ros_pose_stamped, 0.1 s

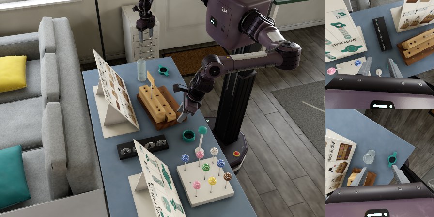R 407 -287 273, 0 0 -100, -93 -36 0, 70. L 562 342 290, 29 -24 -93, -55 -84 4, 46. Base. Camera 1083 1094 1257, -35 -61 -71, -87 49 2
right_pose: {position: {x: 0.4070, y: -0.2875, z: 0.2726}, orientation: {x: 0.824, y: -0.566, z: 0.001, w: 0.001}}
right_gripper: {position: 0.0697}
left_pose: {position: {x: 0.5618, y: 0.3419, z: 0.2904}, orientation: {x: 0.942, y: -0.276, z: 0.177, w: 0.074}}
left_gripper: {position: 0.0458}
base: {forward: 0.0000, left: 0.0000, turn_left: 0.000}

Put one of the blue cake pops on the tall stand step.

right_pose: {position: {x: 0.4072, y: -0.2874, z: 0.2728}, orientation: {x: 0.824, y: -0.566, z: 0.001, w: 0.001}}
left_pose: {position: {x: 0.5655, y: 0.3830, z: 0.2593}, orientation: {x: 0.927, y: -0.313, z: 0.189, w: 0.080}}
base: {forward: 0.0001, left: 0.0002, turn_left: 0.000}
